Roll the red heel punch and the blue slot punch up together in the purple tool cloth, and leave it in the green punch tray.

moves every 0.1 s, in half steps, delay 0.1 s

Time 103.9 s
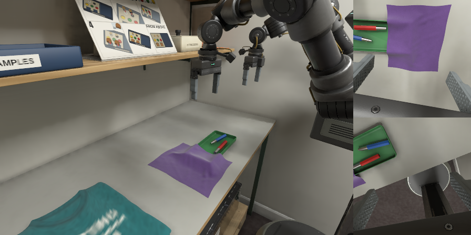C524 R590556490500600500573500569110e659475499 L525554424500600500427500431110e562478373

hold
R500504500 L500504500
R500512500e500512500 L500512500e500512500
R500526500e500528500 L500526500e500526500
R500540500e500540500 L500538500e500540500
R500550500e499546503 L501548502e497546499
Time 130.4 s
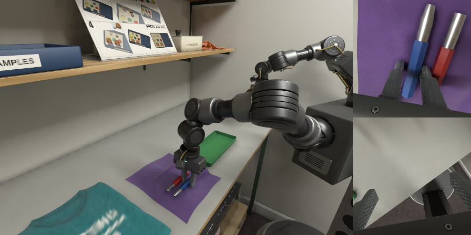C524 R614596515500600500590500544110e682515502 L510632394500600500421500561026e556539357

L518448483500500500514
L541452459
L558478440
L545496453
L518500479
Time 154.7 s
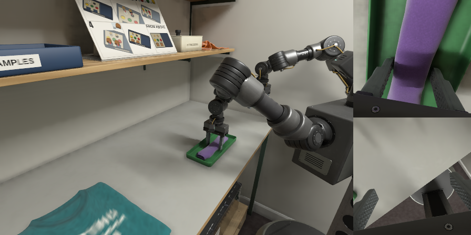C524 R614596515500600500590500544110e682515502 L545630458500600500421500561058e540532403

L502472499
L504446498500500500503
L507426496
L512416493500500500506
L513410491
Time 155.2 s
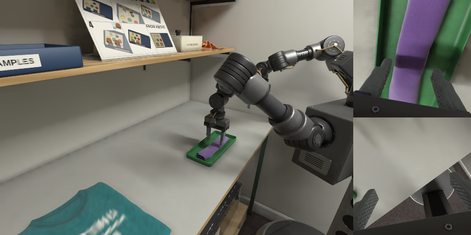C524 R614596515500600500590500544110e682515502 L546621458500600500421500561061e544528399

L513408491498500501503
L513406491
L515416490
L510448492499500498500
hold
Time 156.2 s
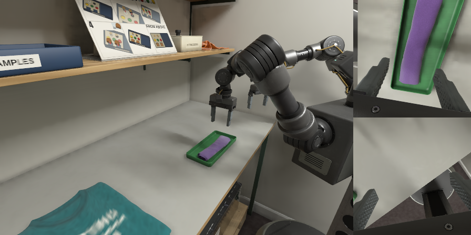C524 R614596515500600500590500544110e682515502 L549596455500600500421500561068e557516392

hold
hold
hold
hold
hold
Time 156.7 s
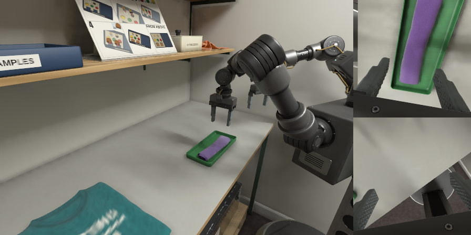C524 R614596515500600500590500544110e682515502 L549596455500600500421500561068e557516392

hold
hold
hold
hold
hold
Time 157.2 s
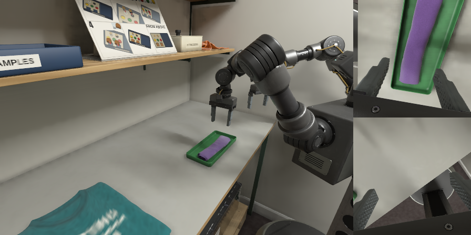C524 R614596515500600500590500544110e682515502 L549596455500600500421500561068e557516392

done
